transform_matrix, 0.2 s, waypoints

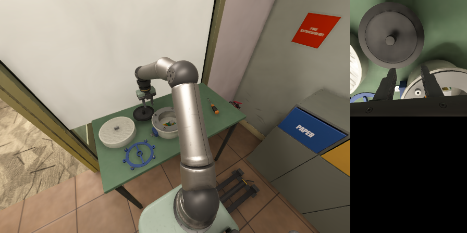R 648 -62 151, 0 0 -100, -1 -100 0, 40. Base. Camera 1 110 723, 59 -34 -73, -50 -86 0
matrix: 1.000 -0.007 -0.001 0.648 -0.007 -1.000 -0.005 -0.062 -0.001 0.005 -1.000 0.151; gripper: 0.040
base: 0.000 0.000 0.000

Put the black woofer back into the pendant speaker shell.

matrix: 1.000 -0.006 0.002 0.679 -0.006 -1.000 -0.004 -0.039 0.002 0.004 -1.000 0.126
